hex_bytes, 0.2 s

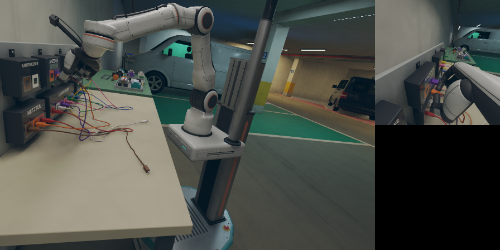R -454 162 768, -56 82 4, -21 -19 96, 0, tips 26 52 154, 27 80 156, 9 64 88, -15 62 79, -32 60 72. Base. Camera 1210, 6 31 95, 98 -18 0

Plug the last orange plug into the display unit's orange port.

8337FD823800800800FFF800800800800800800800800800800800800800800800800800800
